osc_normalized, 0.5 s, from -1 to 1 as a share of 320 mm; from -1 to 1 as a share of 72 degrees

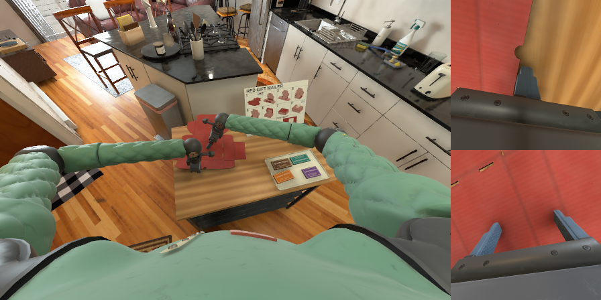R 747 69 18, 9 40 -91, 98 -22 0, 97. L 533 130 18, -4 0 -100, -100 4 4, 0. Base. Head -3 54. Camera 134 -2 777, 58 -3 -82, -5 -100 0

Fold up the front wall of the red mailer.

[-0.001, 0.000, 0.001, 0.000, 0.000, 0.000, -0.76, -0.006, 0.000, -0.007, 0.000, 0.000, 0.000, 1.00, 0.000, 0.000, 0.000, 0.000, 0.000]
